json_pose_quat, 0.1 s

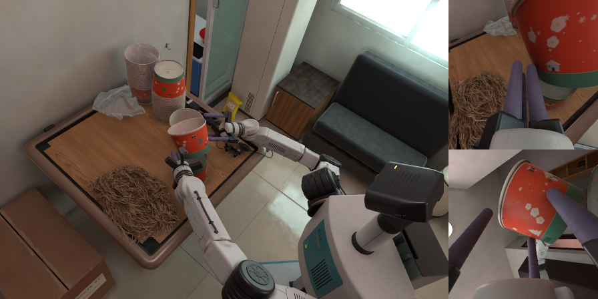R 448 -579 256, 90 28 33, 40 -27 -87, 105. L 572 -473 223, 19 -90 -39, -96 -26 13, 11. Camera 596 276 1278, -17 -58 -79, -99 10 14
{"right": {"position": [0.448, -0.579, 0.256], "rotation": [0.551, -0.525, 0.246, -0.600], "gripper": 0.105}, "left": {"position": [0.572, -0.473, 0.223], "rotation": [0.376, 0.685, -0.477, 0.402], "gripper": 0.011}}

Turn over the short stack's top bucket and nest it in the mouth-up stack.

{"right": {"position": [0.446, -0.573, 0.252], "rotation": [0.527, -0.532, 0.182, -0.638]}, "left": {"position": [0.571, -0.473, 0.216], "rotation": [0.377, 0.685, -0.477, 0.401], "gripper": 0.012}}
